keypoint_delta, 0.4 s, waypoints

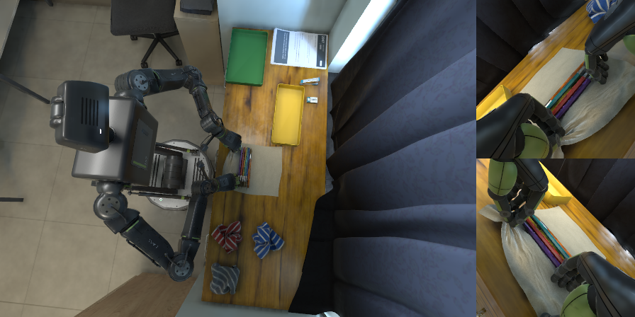R -55 1156 126, 0 100 6, 96 -2 29, 46, tips 14 16 124, 21 77 126, 4 77 125, -13 78 122, -27 79 110. L -32 1137 274, 0 100 -5, -91 2 42, 0, tips 14 -49 121, 21 -53 125, 4 -53 124, -12 -49 122, -28 -51 109. Base. Camera 1922, 0 98 20, 100 0 0

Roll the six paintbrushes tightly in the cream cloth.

R503503501515499505479501494t501513498i500492499m500495499r500493500l500494500 L500500500t503489495i499511495m500503498r500500500l500500500 B500500500
